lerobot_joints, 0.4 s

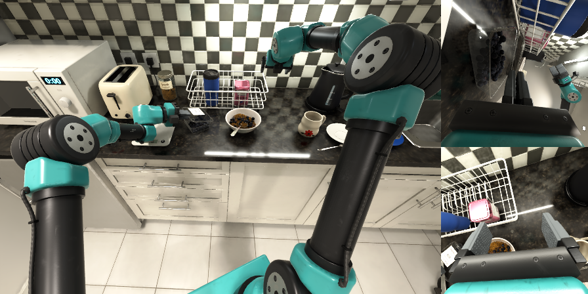R joints 23 23 73 148 -35 18, 694 -569 259, 59 -34 -73, -50 -86 0, 94. L joints -15 61 79 -102 -47 140, 764 -170 83, 12 -94 -32, 4 -32 95, 3. Camera 44 -32 593, 64 -28 -71, -40 -92 0
{"right_j1.pos": 23.0, "right_j2.pos": 22.7, "right_j3.pos": 73.4, "right_j4.pos": 148.5, "right_j5.pos": -34.7, "right_j6.pos": 18.1, "right_grip.pos": 100, "left_j1.pos": -14.8, "left_j2.pos": 61.4, "left_j3.pos": 79.2, "left_j4.pos": -102.1, "left_j5.pos": -47.3, "left_j6.pos": 139.6, "left_grip.pos": 3}

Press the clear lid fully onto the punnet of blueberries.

{"right_j1.pos": 23.0, "right_j2.pos": 22.7, "right_j3.pos": 73.4, "right_j4.pos": 148.5, "right_j5.pos": -34.7, "right_j6.pos": 18.1, "right_grip.pos": 100, "left_j1.pos": -14.8, "left_j2.pos": 61.4, "left_j3.pos": 79.2, "left_j4.pos": -102.1, "left_j5.pos": -47.3, "left_j6.pos": 139.6, "left_grip.pos": 45}
